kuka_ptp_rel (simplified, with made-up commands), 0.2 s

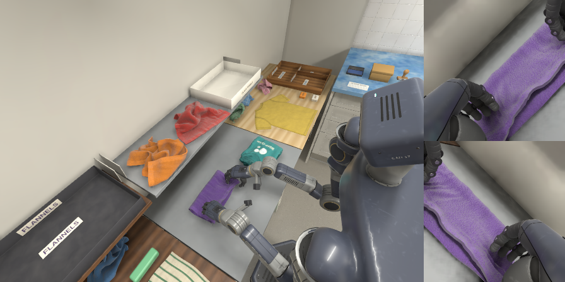R joints 39 -3 -49 108 3 -57 -6, 474 -104 38, 20 5 -98, 94 25 21, 52, tips 15 14 124, 21 81 125, 4 82 125, -13 82 122, -28 84 109. L joints 44 -3 -58 108 -2 -57 -1, 472 88 39, 20 -4 -98, -95 25 -20, 52, tips 15 -14 124, 21 -81 125, 4 -82 125, -12 -82 122, -27 -84 109. Torso joints 595. Base. Camera 181 430 978, 43 -56 -71, -84 -54 -8

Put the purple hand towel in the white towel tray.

R: PTP_REL {A1 -0.25, A2 0.85, A3 -0.12, A4 -2.28, A5 0.12, A6 1.54, A7 0.54}
R: GRIP(53.0)
R: SET_index({index_x -0.3, index_y -1.5, index_z 0.0})
L: PTP_REL {A1 -0.20, A2 0.79, A3 0.02, A4 -2.31, A5 0.33, A6 1.89, A7 0.49}
L: GRIP(52.7)
L: SET_thumb({thumb_x -0.1, thumb_y -1.1, thumb_z 0.0})
